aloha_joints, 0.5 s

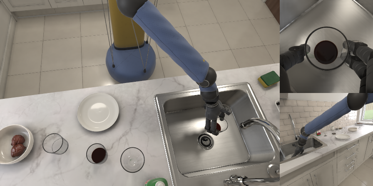R joints 76 -14 -121 37 -29 2 -161, 1004 339 810, 40 38 -83, 68 -73 0, 70, tips 0 -48 177, 15 45 178, -15 44 178. Torso joints 848. Camera 1202 -159 1772, -42 10 -90, 17 99 3
[1.321, -0.239, -2.114, 0.654, -0.508, 0.032, -2.809, 0.46, 0.000, -0.048, 0.177, 0.015, 0.045, 0.178, -0.015, 0.044, 0.178, 0.848]

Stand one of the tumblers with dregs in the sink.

[1.406, -0.157, -2.084, 0.850, -0.540, -0.035, -2.758, 0.69, 0.000, -0.068, 0.177, 0.015, 0.068, 0.178, -0.015, 0.067, 0.178, 0.848]
